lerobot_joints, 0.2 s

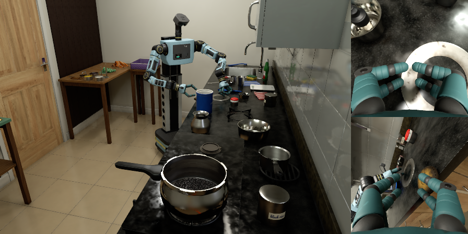R joints 11 31 -15 89 -80 45 -94, 569 -144 66, 56 79 -25, 18 -40 -90, 35, tips 18 -26 131, 19 26 131, -19 26 131, -19 -26 131. L joints 68 24 -86 68 44 -56 147, 668 137 8, 56 1 -83, 1 -100 0, 5, tips 19 12 106, 19 -9 105, -19 -18 110, -19 19 110. Torso joints 715. Base. Camera 2372 -1340 735, -81 45 -38, 49 87 -1
{"right_j1.pos": 10.9, "right_j2.pos": 30.8, "right_j3.pos": -15.2, "right_j4.pos": 89.2, "right_j5.pos": -80.4, "right_j6.pos": 44.8, "right_j7.pos": -94.2, "right_grip.pos": 32, "right_thumb_x.pos": 18.4, "right_thumb_y.pos": -25.9, "right_thumb_z.pos": 131.1, "right_index_x.pos": 18.6, "right_index_y.pos": 25.7, "right_index_z.pos": 131.1, "right_middle_x.pos": -18.6, "right_middle_y.pos": 25.8, "right_middle_z.pos": 131.3, "right_ring_x.pos": -18.6, "right_ring_y.pos": -25.9, "right_ring_z.pos": 131.2, "left_j1.pos": 67.8, "left_j2.pos": 24.2, "left_j3.pos": -86.1, "left_j4.pos": 67.6, "left_j5.pos": 44.3, "left_j6.pos": -55.6, "left_j7.pos": 147.1, "left_grip.pos": 4, "left_thumb_x.pos": 18.5, "left_thumb_y.pos": 11.5, "left_thumb_z.pos": 106.1, "left_index_x.pos": 18.6, "left_index_y.pos": -9.5, "left_index_z.pos": 105.2, "left_middle_x.pos": -18.6, "left_middle_y.pos": -18.4, "left_middle_z.pos": 109.7, "left_ring_x.pos": -18.6, "left_ring_y.pos": 18.5, "left_ring_z.pos": 109.9, "t1.pos": 715.1, "forward.pos": 0.0, "left.pos": 0.0, "turn_left.pos": 0.0}

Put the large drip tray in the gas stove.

{"right_j1.pos": 4.7, "right_j2.pos": 27.8, "right_j3.pos": -10.2, "right_j4.pos": 90.4, "right_j5.pos": -73.6, "right_j6.pos": 42.8, "right_j7.pos": -94.9, "right_grip.pos": 32, "right_thumb_x.pos": 18.4, "right_thumb_y.pos": -25.9, "right_thumb_z.pos": 131.0, "right_index_x.pos": 18.6, "right_index_y.pos": 25.8, "right_index_z.pos": 131.1, "right_middle_x.pos": -18.6, "right_middle_y.pos": 25.9, "right_middle_z.pos": 131.3, "right_ring_x.pos": -18.6, "right_ring_y.pos": -26.0, "right_ring_z.pos": 131.1, "left_j1.pos": 67.8, "left_j2.pos": 24.2, "left_j3.pos": -86.1, "left_j4.pos": 67.6, "left_j5.pos": 44.3, "left_j6.pos": -55.6, "left_j7.pos": 147.2, "left_grip.pos": 4, "left_thumb_x.pos": 18.5, "left_thumb_y.pos": 12.1, "left_thumb_z.pos": 106.2, "left_index_x.pos": 18.6, "left_index_y.pos": -9.4, "left_index_z.pos": 105.3, "left_middle_x.pos": -18.6, "left_middle_y.pos": -9.5, "left_middle_z.pos": 104.1, "left_ring_x.pos": -18.6, "left_ring_y.pos": 9.5, "left_ring_z.pos": 104.2, "t1.pos": 715.1, "forward.pos": 0.1, "left.pos": 0.0, "turn_left.pos": 0.0}
